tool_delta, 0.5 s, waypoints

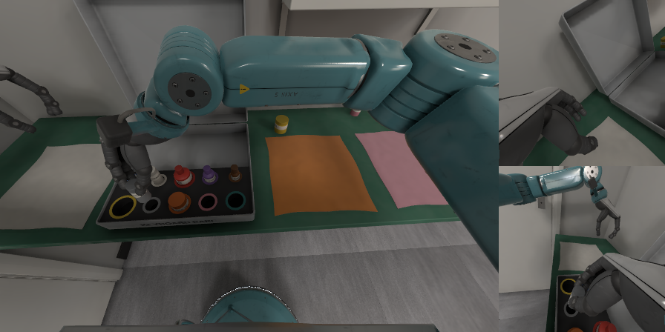R -203 253 145, -22 88 -42, -88 1 48, 17, tips 15 29 124, 21 60 126, 4 62 125. L -439 222 287, 21 98 -3, -15 0 -99, 43, tips 15 -18 124, 21 -76 126, 4 -76 126. Base. Camera 374, 0 81 59, 100 0 0

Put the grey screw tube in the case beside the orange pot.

R489505526500500499485t502512497i500492498m500496498 L500500500t500500500i500500500m500500500 B500500500
